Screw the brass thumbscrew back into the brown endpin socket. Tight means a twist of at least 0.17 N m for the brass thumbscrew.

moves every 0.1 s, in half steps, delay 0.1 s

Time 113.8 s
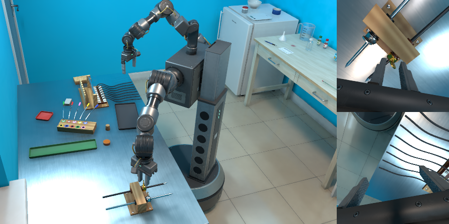C534 R445770764500600500455500411110e497677799 L487784526500600500414500551029e500694594

L500500500500396500500
L500500500500396500500
L500498500500396500500
L500500500502394499500
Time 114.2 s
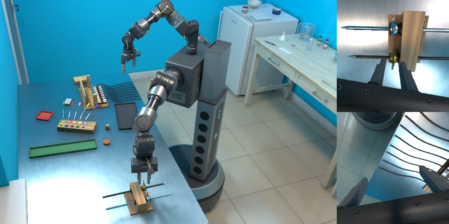C534 R445770764500600500455500411110e497677799 L487784526500600500403500475029e503697593

L500500500500396500500
L500500500500398500500
L501498502500396500500
L501500502500394500500
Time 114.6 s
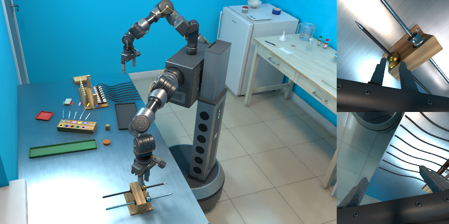C534 R445770764500600500455500411110e497677799 L487784526500600500450500413029e504701590

L500500500500396500500
L500500500502396499500
L501500502502396499500e494516494
L500500500500396500500e499504498
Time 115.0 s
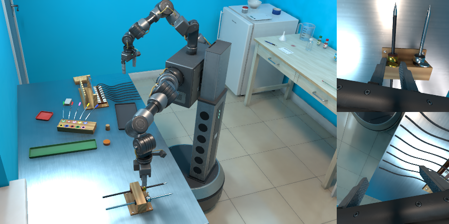C534 R445770764500600500455500411110e497677799 L487784526500600500528500404029e504707588

L501500502500394500500e500500500
L501500502500400500471e498498501
L500500500500418500500
L500498500500448500500e501496502
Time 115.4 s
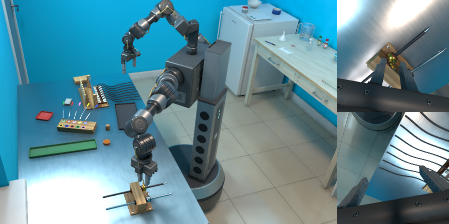C534 R445770764500600500455500411110e497677799 L487784526500600500587500451029e504707588

L500500500500508500500
L501500502500568500500
L501500502500598500500
L501500502500604500500
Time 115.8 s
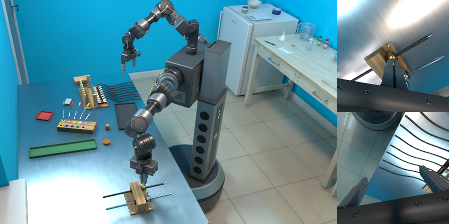C534 R445770764500600500455500411110e497677799 L487784526500600500586499450002e504705589

L501500502500608500500
L501500502502608499500
L501500502502608499500
L501500502502608499500
